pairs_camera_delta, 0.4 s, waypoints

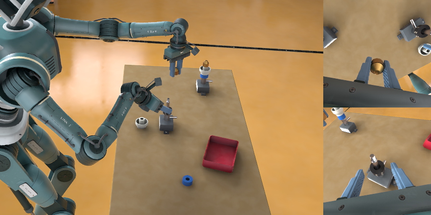R 8 -3 1867, 58 28 76, 59 50 -64, 60. L 58 -149 1959, -6 82 57, -74 35 -57, 26. Base. Camera 1997, 6 -82 -57

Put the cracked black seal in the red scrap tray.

R: position x=+12 y=+7 z=+17 rotation rx=+0.1 ry=+0.2 rz=-0.3 grip=-1 | L: position x=+0 y=+0 z=+0 grip=-26 | base forward=+0 left=+0 turn_left=+0.0
